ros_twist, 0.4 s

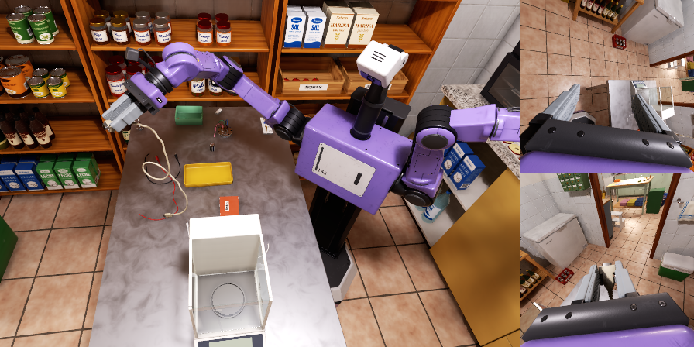R 617 -446 549, 88 -23 -42, -25 -97 0, 30. L 247 480 531, 66 -6 -75, 41 -81 43, 94. Base. Camera 939 132 1049, -59 -32 -74, -56 83 8

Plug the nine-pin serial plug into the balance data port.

right_twist: {linear: {x: -0.020, y: 0.033, z: 0.096}, angular: {x: -0.04, y: -0.08, z: 0.00}}
right_gripper: {position: 0.020}
left_twist: {linear: {x: 0.000, y: 0.000, z: 0.000}, angular: {x: 0.00, y: 0.00, z: 0.00}}
left_gripper: {position: 0.094}
cmd_vel: {linear: {x: 0.000, y: 0.000}, angular: {z: 0.000}}
